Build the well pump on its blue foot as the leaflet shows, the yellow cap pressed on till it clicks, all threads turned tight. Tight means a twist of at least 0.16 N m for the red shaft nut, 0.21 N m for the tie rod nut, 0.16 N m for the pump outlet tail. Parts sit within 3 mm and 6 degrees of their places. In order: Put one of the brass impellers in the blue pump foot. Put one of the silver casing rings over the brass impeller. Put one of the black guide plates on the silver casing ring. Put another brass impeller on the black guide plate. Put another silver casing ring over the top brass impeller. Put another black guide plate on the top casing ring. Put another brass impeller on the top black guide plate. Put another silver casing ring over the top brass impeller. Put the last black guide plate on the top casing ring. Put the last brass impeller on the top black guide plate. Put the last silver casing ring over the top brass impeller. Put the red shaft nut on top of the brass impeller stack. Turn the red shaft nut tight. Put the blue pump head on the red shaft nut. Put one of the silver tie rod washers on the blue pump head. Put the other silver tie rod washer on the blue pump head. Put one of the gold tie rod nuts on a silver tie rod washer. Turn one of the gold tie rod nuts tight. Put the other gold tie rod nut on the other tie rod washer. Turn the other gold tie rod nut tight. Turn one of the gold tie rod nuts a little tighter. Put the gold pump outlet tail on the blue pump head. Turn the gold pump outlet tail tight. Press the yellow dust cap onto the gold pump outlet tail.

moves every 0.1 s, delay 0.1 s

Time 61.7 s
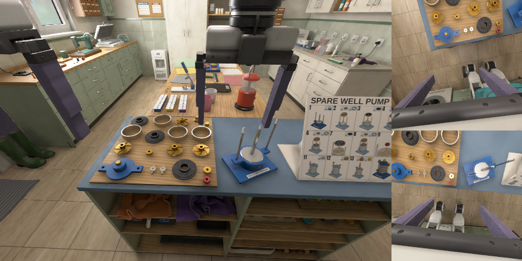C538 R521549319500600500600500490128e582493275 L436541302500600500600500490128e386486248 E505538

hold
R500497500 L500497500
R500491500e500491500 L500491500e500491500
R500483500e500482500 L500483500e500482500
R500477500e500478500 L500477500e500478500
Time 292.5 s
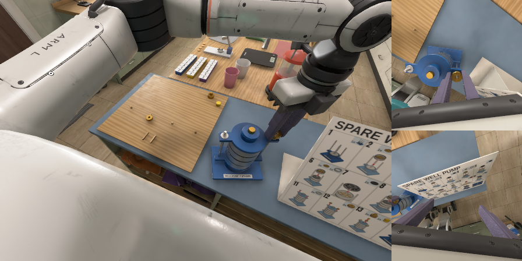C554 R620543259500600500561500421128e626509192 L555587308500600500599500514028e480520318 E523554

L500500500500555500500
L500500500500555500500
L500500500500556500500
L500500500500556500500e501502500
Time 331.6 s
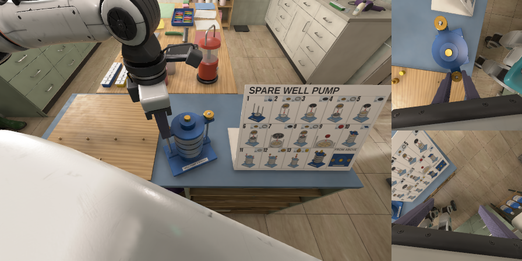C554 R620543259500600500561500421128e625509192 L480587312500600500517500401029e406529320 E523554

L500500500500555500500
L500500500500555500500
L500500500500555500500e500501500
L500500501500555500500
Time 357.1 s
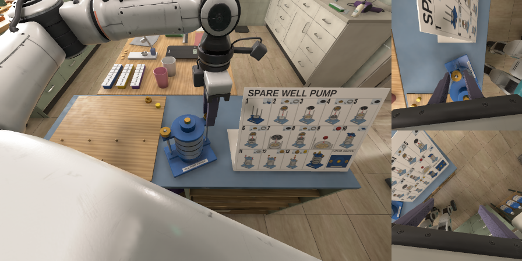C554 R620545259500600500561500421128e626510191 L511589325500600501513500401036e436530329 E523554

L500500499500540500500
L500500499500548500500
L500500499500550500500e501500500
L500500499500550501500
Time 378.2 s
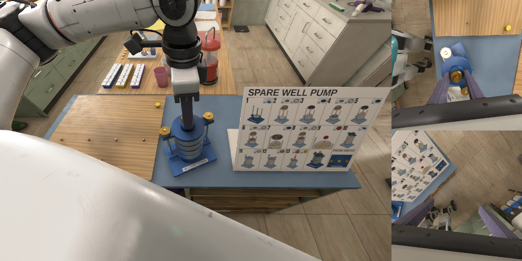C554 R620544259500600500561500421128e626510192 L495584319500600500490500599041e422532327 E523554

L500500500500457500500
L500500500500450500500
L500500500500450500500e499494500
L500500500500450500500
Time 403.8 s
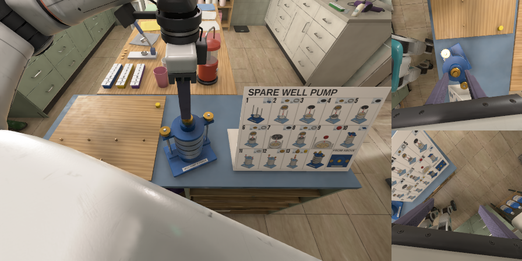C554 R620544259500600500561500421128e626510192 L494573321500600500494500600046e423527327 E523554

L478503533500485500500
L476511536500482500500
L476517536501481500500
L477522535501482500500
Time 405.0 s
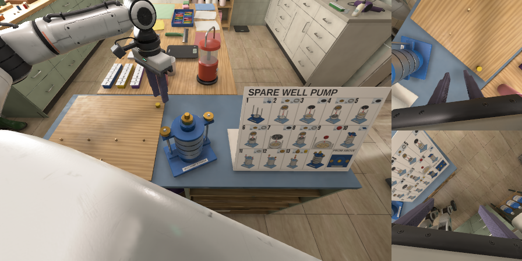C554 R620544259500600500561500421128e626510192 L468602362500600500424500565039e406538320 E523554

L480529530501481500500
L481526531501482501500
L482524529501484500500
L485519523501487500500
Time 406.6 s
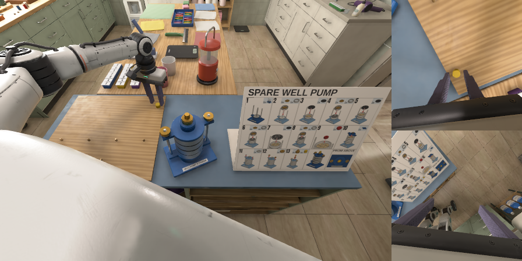C554 R620544259500600500561500421128e626510192 L456630383500600500405500531039e414548323 E523554

L500509500
L500504500
hold
hold
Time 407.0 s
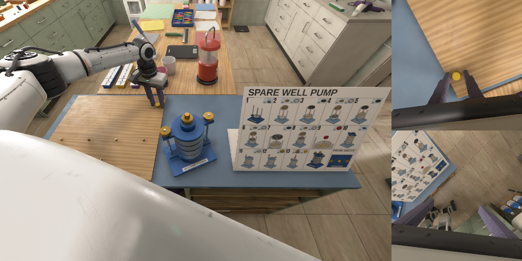C554 R620544259500600500561500421128e626510192 L456634383500600500405500530039e415550323 E523554

L500500500500500500474
hold
hold
hold
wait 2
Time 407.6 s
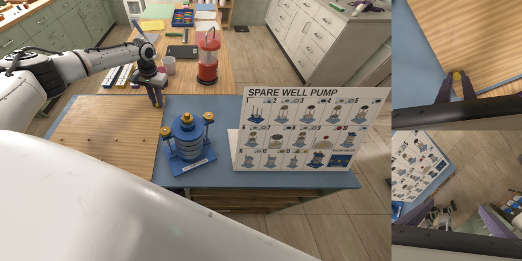C554 R620544259500600500561500421128e626510192 L456634383500600500405500530022e415550323 E523554

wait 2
L500494500
L500486500
L501473499
L503463496
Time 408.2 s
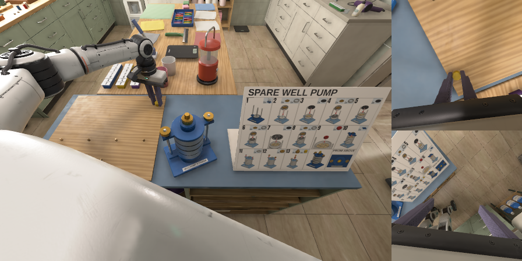C554 R620544259500600500561500421128e626510192 L456629383500600500405500530022e414549323 E523554

L509461485
L515464474
L519467467
L521468464
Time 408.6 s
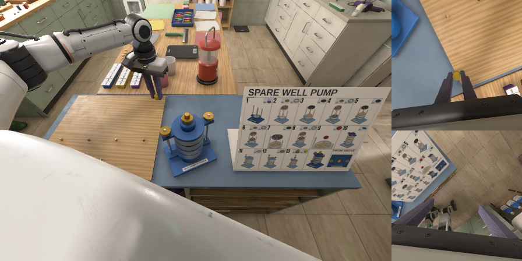C554 R620544259500600500561500421128e626510192 L461613375500600501405499530022e409543321 E523554

L521468463
L521467464
L521466465
L521464465
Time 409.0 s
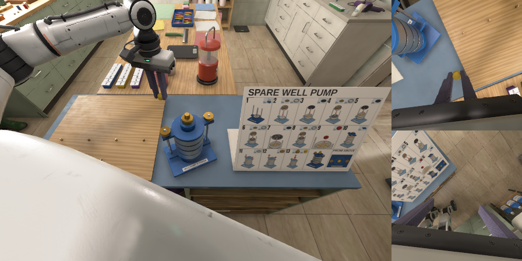C554 R620544259500600500561500421128e626510192 L470598359500600501405499530022e406539320 E523554

L520464466
L520464466
L522467465e513485506
L523470463e512479505
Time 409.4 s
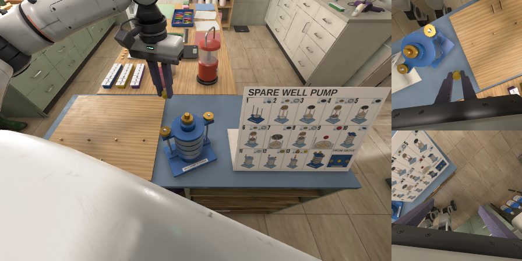C554 R620544259500600500561500421128e626510192 L478582344500600501405500530022e408534322 E523554

L524476459e516477505
L524481458e519482506
L524489460e519487506
L522494464e520491506
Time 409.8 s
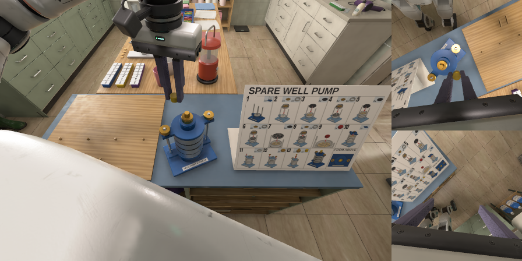C554 R620543259500600500561500421128e626509192 L488571326500600501405499530022e415525324 E523554

L516498473
L510500483
L504501493
L501500498
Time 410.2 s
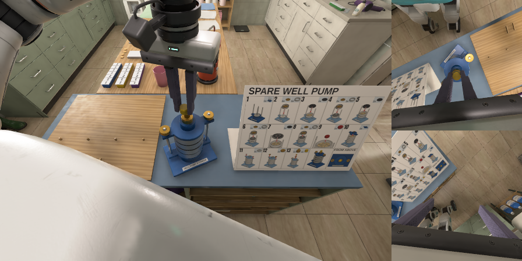C554 R620543259500600500561500421128e626509192 L494571316500600500405500530022e422522326 E523554

L500500500
hold
L500501501
L501502505
L503503508
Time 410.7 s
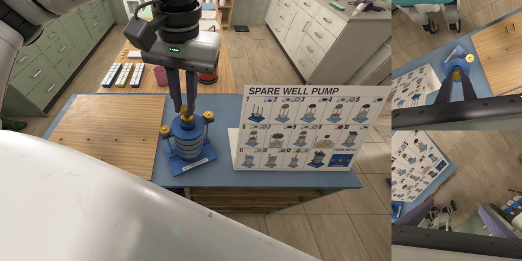C554 R620543259500600500561500421128e626509192 L494571316500600500405500530022e422522326 E523554

L503507507500501500500
L502511505
L501511502
L500509501
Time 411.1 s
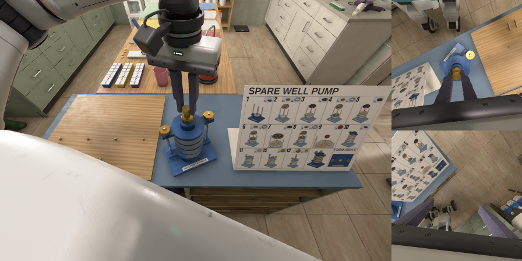C554 R620543259500600500561500421128e626509192 L495574319500600500405500531022e423524326 E523554

L500508500
L500507500
L500504500
hold
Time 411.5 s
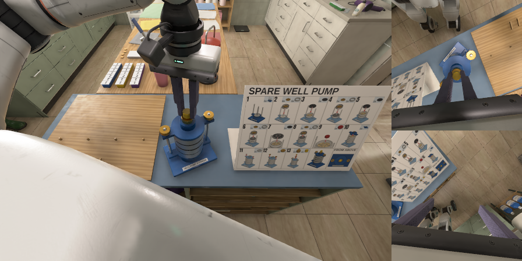C554 R620543259500600500561500421128e626509192 L495577319500600500405500531022e423526326 E523554

hold
L500502500
L500505500
L500507500
L500509500
L500511500
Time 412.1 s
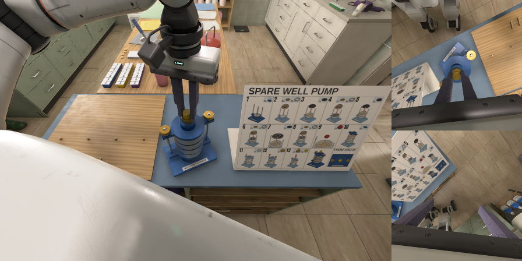C554 R620543259500600500561500421128e626509192 L495578319500600501405500531022e422526327 E523554

L500512500
L500513500
hold
hold
L500509499
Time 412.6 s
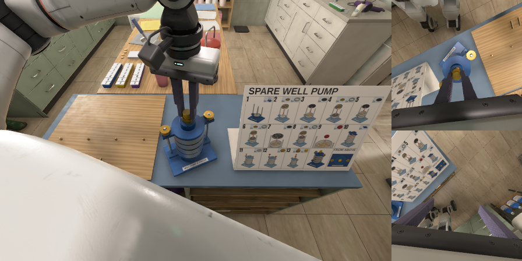C554 R620543259500600500561500421128e626509192 L495578320500600501405500531022e422526327 E523554

L500506499
L500503499
L500500499
hold
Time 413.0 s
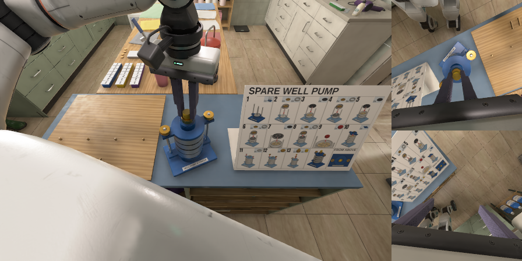C554 R620543259500600500561500421128e626509192 L495578319500600501405500531022e422526326 E523554

hold
hold
L501500500500500500515
hold
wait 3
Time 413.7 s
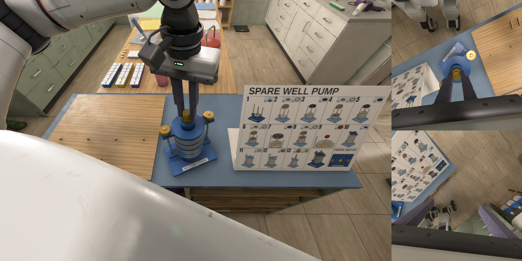C554 R620543259500600500561500421128e626509192 L495578319500600501405500531027e422526327 E523554

hold
L499496500
L499489500
L497483496
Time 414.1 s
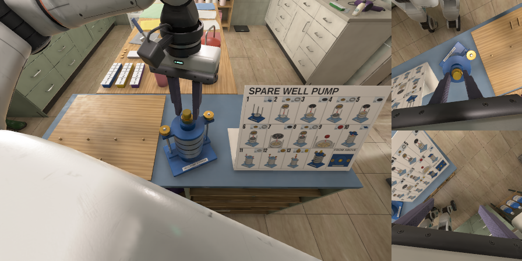C554 R620543259500600500561500421128e626509192 L495577319500600500405500531037e422526326 E523554

L493480490e495485496
L486481481499500500540e488482493
L478484472499499500540
L478488472500500500540
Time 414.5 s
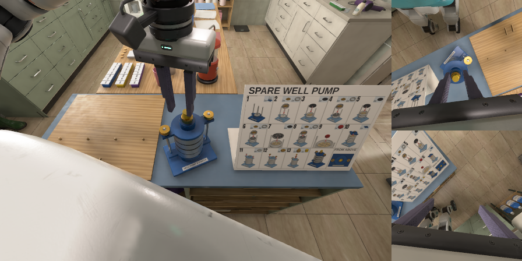C554 R620543259500600500561500421128e625509192 L491568313500600500405500531037e420520325 E523554

L484493479500500501540
L491497488499500501522
hold
hold
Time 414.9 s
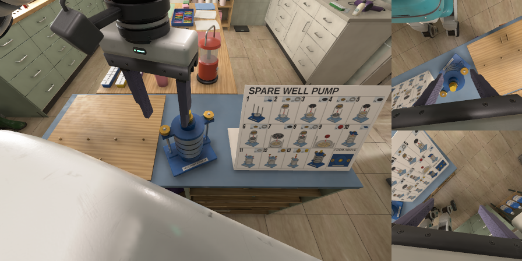C554 R620543259500600500561500421128e625509192 L484566305500600500405500531077e414518323 E523554

L500500500
hold
hold
hold
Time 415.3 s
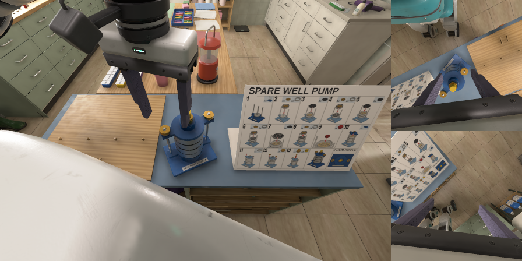C554 R620543259500600500561500421128e626509192 L484566305500600500405500531080e414518322 E523554

hold
hold
hold
hold
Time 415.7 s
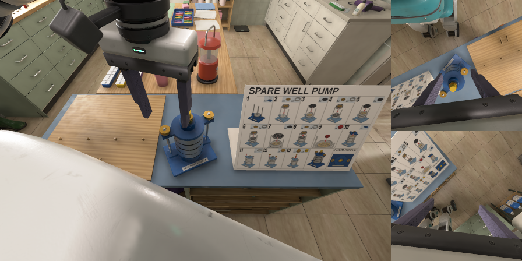C554 R620543259500600500561500421128e626509192 L484566305500600500405500531080e414518323 E523554

hold
hold
hold
hold
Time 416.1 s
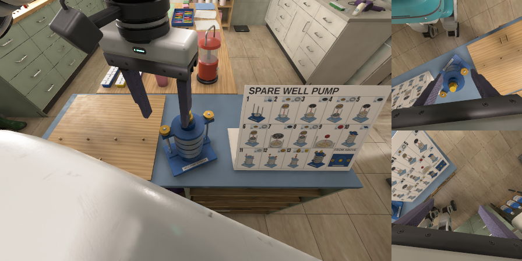C554 R620543259500600500561500421128e626509192 L485566305500600500405500531080e414518323 E523554

done
